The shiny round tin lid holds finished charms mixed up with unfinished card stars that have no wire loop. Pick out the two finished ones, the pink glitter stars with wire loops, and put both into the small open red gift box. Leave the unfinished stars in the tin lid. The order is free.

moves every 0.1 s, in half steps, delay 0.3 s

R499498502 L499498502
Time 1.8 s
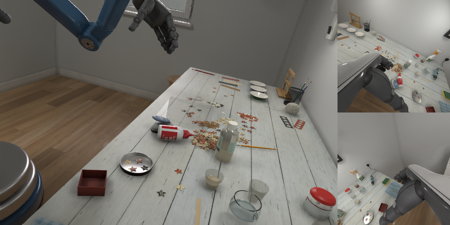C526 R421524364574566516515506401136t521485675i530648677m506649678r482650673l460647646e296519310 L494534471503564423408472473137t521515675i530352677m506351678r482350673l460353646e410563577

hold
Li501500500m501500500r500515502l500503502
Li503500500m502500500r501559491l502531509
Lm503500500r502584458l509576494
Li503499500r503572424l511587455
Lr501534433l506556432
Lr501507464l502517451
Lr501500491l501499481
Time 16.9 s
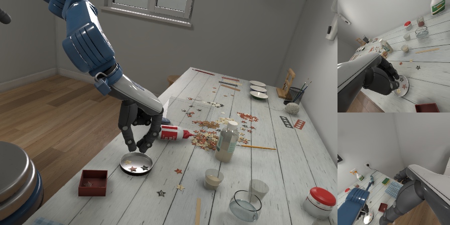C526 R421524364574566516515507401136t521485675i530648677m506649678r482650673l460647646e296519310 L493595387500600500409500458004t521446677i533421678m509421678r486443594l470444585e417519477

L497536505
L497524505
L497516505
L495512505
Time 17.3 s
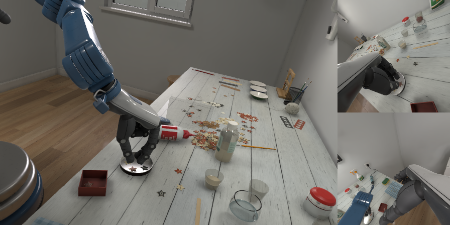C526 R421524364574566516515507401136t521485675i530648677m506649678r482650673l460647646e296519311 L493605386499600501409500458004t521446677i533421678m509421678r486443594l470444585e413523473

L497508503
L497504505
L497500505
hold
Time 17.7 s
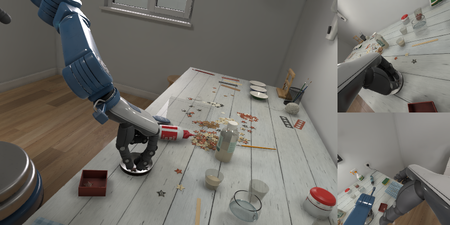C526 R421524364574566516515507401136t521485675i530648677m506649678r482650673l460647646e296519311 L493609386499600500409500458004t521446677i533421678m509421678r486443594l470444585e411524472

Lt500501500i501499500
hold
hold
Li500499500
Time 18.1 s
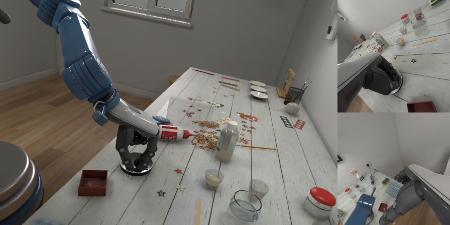C526 R421524364574566516515507401136t521485675i530648677m506649678r482650673l460647646e296519311 L493609386500600500409500458004t521446676i533421678m509421678r486443594l470444585e411524472

hold
hold
hold
hold
Lt500502501
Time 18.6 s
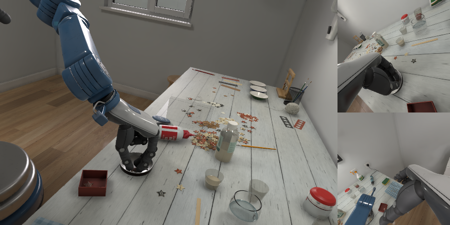C526 R421524364574566516515507401136t521485675i530648677m506649678r482650673l460647646e296519311 L493609386500600500409500458004t521446676i534421678m509421678r486443594l470444585e411524472

hold
hold
hold
hold
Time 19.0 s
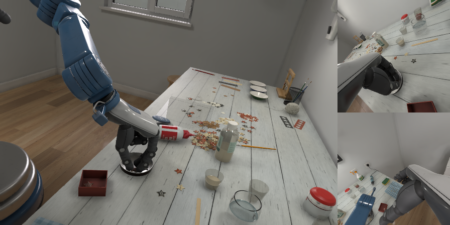C526 R421524364574566516515507401136t521485675i530648677m506649678r482650673l460647646e296519311 L493609386500600500409500458004t521446676i534420678m509421678r486443594l470444585e411524472

hold
Lt500501501m500501500
Lt500496500i500504500m500505500
Lt500495500i500505500m500506500
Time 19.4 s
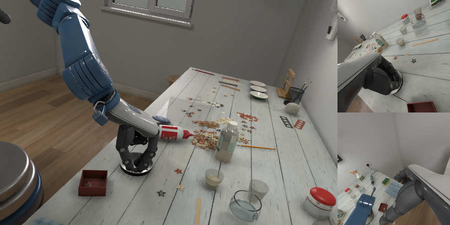C526 R421524364574566516515507401136t521485675i530648677m506649678r482650673l460647646e296519311 L493609386500600500409500458005t521446677i534420678m509421678r486443594l470444585e411524472

Lt500495500i500505500
Lt500496499i500501499m500502499
L498498507t501493498i499502499m500503498r500500498l501500498
L498494507t501490496i499503498m499504497r500500496l501499496
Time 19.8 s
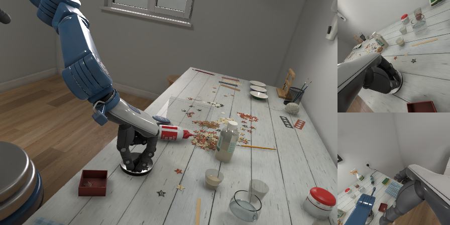C526 R421524364574566516515507401136t521485675i530648677m506649678r482650673l460647646e296519311 L493609386500600500409500458000t521443677i534425678m509425679r486443594l470444585e411524472

L497486505t501490496r500500496e496486495
L497478505t501492497i500501499r500500496l501499496e501484496
L497468505t501494498m500503498r500500496l501499497
L497458503t500495498r500500496l501499497
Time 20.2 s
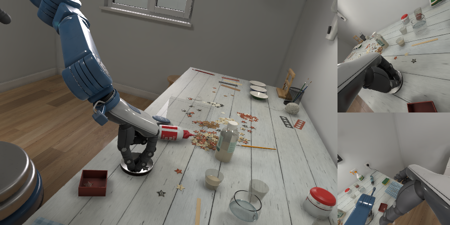C526 R421524364574566516515507401136t521485675i530648677m506649678r482650673l460647646e296519311 L493609386500600500409500458000t521441676i533426677m509425678r486443590l470444581e412524473

L497452503i499501500r500499496l500499497
L497452505t500494498r500499496l500500497
L497460505t501493498i499502500m500504499r499499496l500499497
L497468503t501492498m500504498r499499496l500499497
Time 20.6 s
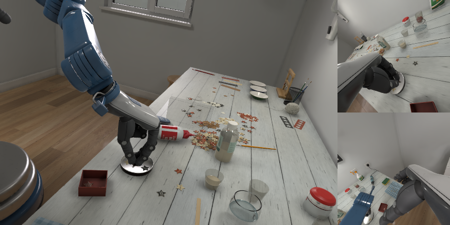C526 R421524364574566516515507401136t521485675i530648677m506649678r482650673l460647646e296519310 L493601386500600500409500458000t521441676i533425677m509425678r486442585l470442577e415521476

L497480503i500503499l500499497
Lt501495498i500502499m500503498r500498498l500499498
hold
Lr500498499
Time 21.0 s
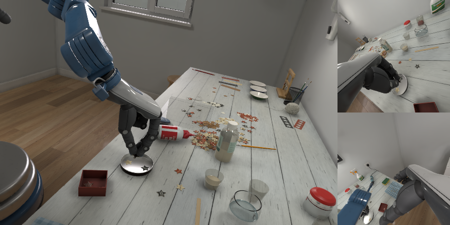C526 R421524364574566516515507401136t521485675i530648677m506649678r482650673l460647646e296519310 L493595386500600500409500458000t521440676i533425678m509425678r486441581l469441573e417518477

Lm499503499
hold
hold
L497496505
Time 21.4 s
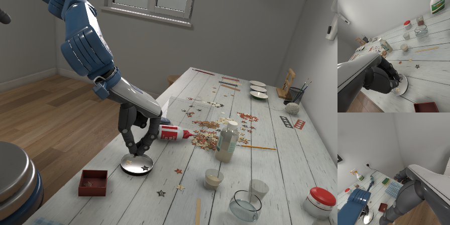C526 R421524364574566516515507401136t521485675i530648677m506649678r482650673l460647646e296519310 L493595386500600500409500458000t522441676i533425677m509425677r486439580l469440572e417518477

hold
hold
L497496503498502501500
L492496500498508501500
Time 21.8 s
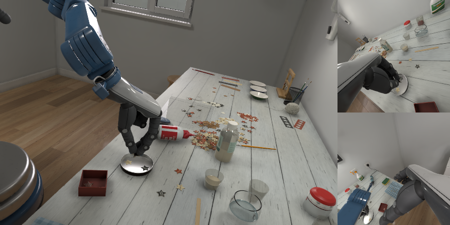C526 R421524364574566516515507401136t521485675i530648677m506649678r482650673l460647646e296519310 L493595386500600500409500458000t522441676i533425677m509426678r486439580l469440572e417518477

L489494497500516500500
L481494491500526500500
L477494485500534500500
L473496485500538500500t501494498
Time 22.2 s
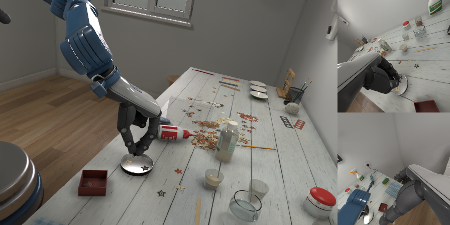C526 R421524364574566516515507401136t521485675i530648677m506649678r482650673l460647646e296519310 L492595386500600500407500463000t522441676i533425677m509426678r486439580l469440572e419519480

L472496483498540501500t501493498m500504498e519502530
L472496483498540501500t501492498i499503499
L477494483498540501500
L474494482499538502500
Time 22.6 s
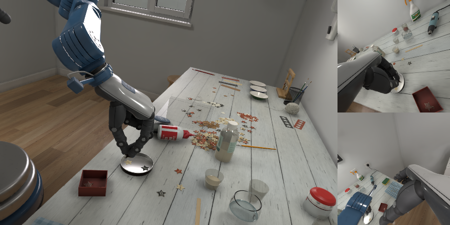C526 R421524364574566516515507401136t521485675i530648677m506649678r482650673l460647646e296519310 L487594382500600501401500487000t522440676i533425677m509426678r486439580l469440572e424520488

L475496484499538502500
L472496483499538502500
L475496484498540501500
L477494483496540501500e511498518
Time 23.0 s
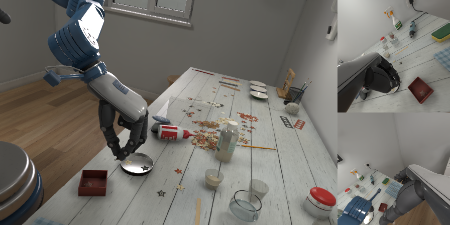C526 R421524364574566516515507401136t521485675i530648677m506649678r482650673l460647646e296519310 L482594378500600501401500515000t522440676i533425677m509426678r486439580l469440572e427520494

L475496484496538501500
L475496484498538501500
L474498482499538502500
L476498482499540502500
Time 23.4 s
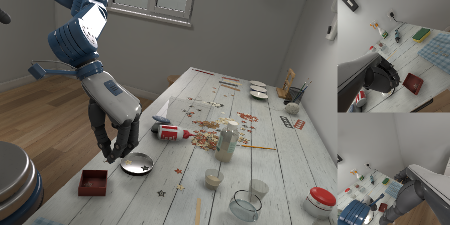C526 R421524364574566516515507401136t521485675i530648677m506649678r482650673l460647646e296519310 L477594374501600500409500541000t522440676i533425677m509426678r486439580l469440572e429520499

L476500482498538501500
L474506482496538501500
L475516484496536501500
L483532492498526501500e492516492
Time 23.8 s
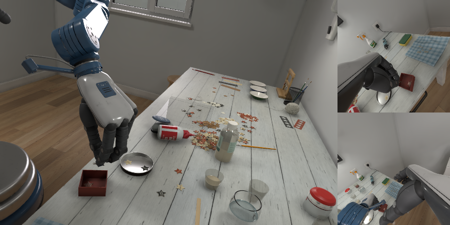C526 R421524364574566516515507401136t521485675i530648677m506649678r482650673l460647646e296519310 L472594369500600501424500565000t522440676i533425677m509426678r486439580l469440572e430521501

L491546496498514501500e488520487
L496546501
L499538502
L499522502498500501500
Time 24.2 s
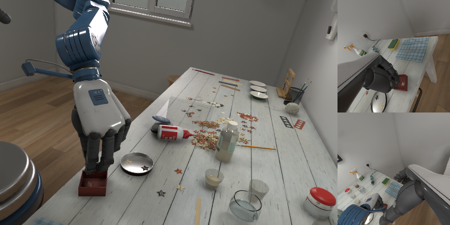C526 R421524364574566516515506401136t521485675i530648677m506649678r482650673l460647646e296519310 L469600366501600500438500578000t522440676i533425677m509426678r486439580l469440572e429523500

L499514502t500495499i500501500m500503499
hold
Lt500495498
L499498502t500497499m500502499r499500500
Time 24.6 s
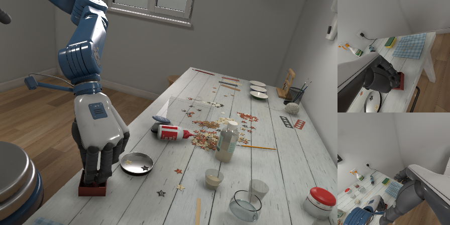C526 R421524364574566516515507401136t521485675i530648677m506649678r482650673l460647646e296519310 L469606366500600500438500578000t522440676i533425677m509426678r486439580l469440572e427527500

Lt500498499i500501500r500501502l501501502
Lr500501503l501502503
Lt500497499r500501503
Lt500496499i499502499m499502499r500500502l501501502
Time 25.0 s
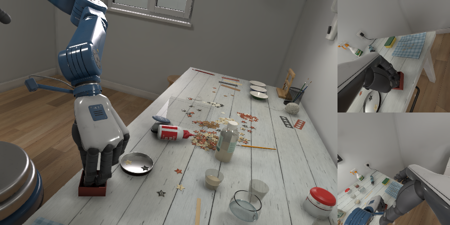C526 R421524364574566516515507401136t521485675i530648677m506649678r482650673l460647646e296519310 L469607366500600500438500578000t521440676i533425678m509426678r486439580l469440572e427527500

hold
L499496502t500498499i500500499m500501499r500501503l501501502
Lt500503500i500497500m500497500r499499505l501502504
Lt500506500i500496500m500495500r499500506l501502508
Lt500506501i500496501r500500505l500501507
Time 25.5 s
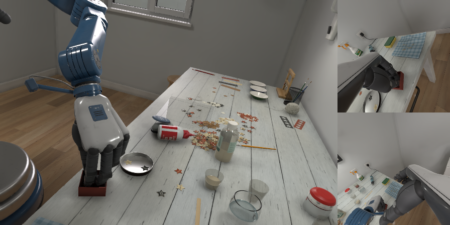C526 R421524364574566516515507401136t521485675i530648677m506649678r482650673l460647646e296519310 L469607366500600500438500578000t521440676i533425678m509426678r486441584l470443576e427527500

Ll500500504
L497496503r500501502
L497494503r500501502
L499490502
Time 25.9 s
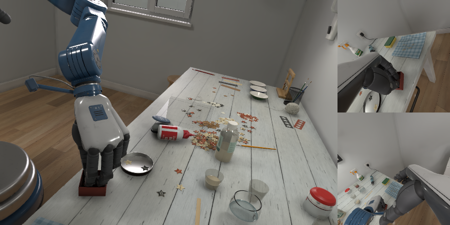C526 R421524364574566516515507401136t521485675i530648677m506649678r482650673l460647646e296519310 L469607366500600500438500578004t521446677i533421678m509421678r486441591l470445584e427527500

L501484502r500501502
L499476502
L499464502
L499454504
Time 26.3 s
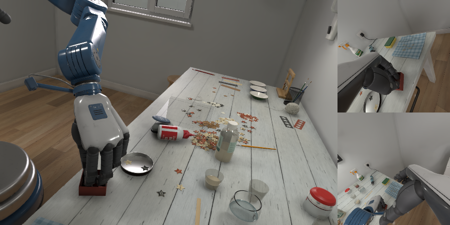C526 R421524364574566516515507401136t521485675i530648677m506649678r482650673l460647646e296519310 L469605366500600499438500578005t521446677i533420678m509421678r486442593l470445584e428526500

L499446504
L499444502e507470496
L499454502
L498466501
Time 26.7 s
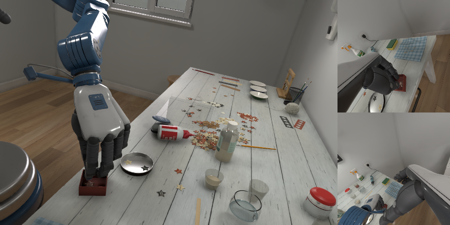C526 R421524364574566516515507401136t521485675i530648677m506649678r482650673l460647646e296519310 L469597367500600499438501578005t521446677i533420678m509421678r486443594l470445584e429523502

L499484502
hold
hold
L497496503
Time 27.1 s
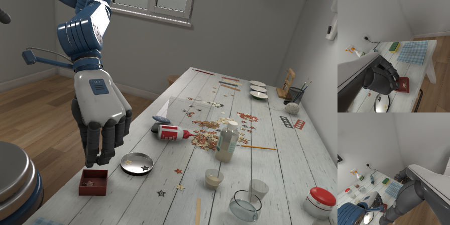C526 R421524364574566516515507401136t521485675i530648677m506649678r482650673l460647646e296519310 L469591366500600499438501578005t521446677i533420678m509421678r486443594l470445584e431519502

hold
L495488505497500497500t500503500i500497500m500497501
L492474510489500491500t500506500i500494500m500493501
L488458518481500484500t500510500i500491500m500490500
L481446528474500480500t500511500i500490500m500489500
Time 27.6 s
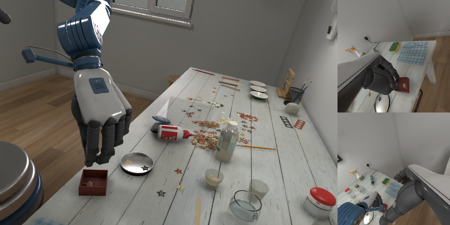C526 R421524364574566516515507401136t521485675i530648677m506649678r482650673l460647646e296519310 L469590367500600499438501578006t521447677i533420678m509420678r486443594l470445584e431519503

L474442534469500477500t500511500i500489500m500489500
L467444540469500477500t500511500i500489500m500489500
L465448545469502477500t500510500i500490500m500490500
L459452548469502477500e496548584
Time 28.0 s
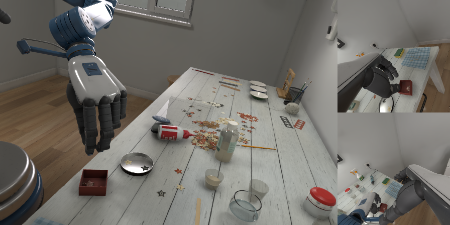C526 R421524364574566516515507401136t521485675i530648677m506649678r482650673l460647646e296519310 L466580370514597482439523576030t521459677i533408678m509407678r486443594l470445584e435522518

L456456553469500477500
L454458558469500477500
L457466555474502480500
L465476545481502484500
